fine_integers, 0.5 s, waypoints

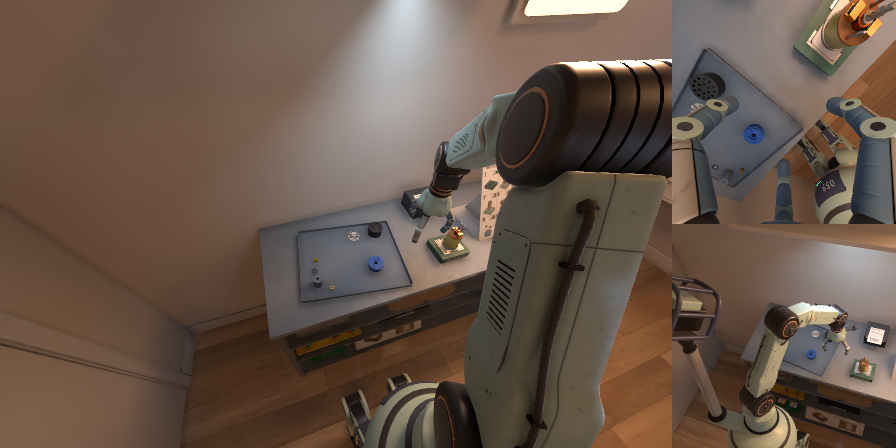R 418 -224 973, 1 -1 -100, -100 -8 -1, 108, tips 0 -64 147, 53 31 147, -53 30 147. Base. Camera 48 187 1515, 64 -20 -74, -30 -95 0
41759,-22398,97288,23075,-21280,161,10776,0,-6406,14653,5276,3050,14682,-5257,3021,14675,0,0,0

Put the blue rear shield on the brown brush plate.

41935,-10807,93836,24126,-20119,70,7715,0,-4946,14648,3978,2321,14676,-3965,2292,14669,-18,-3,0
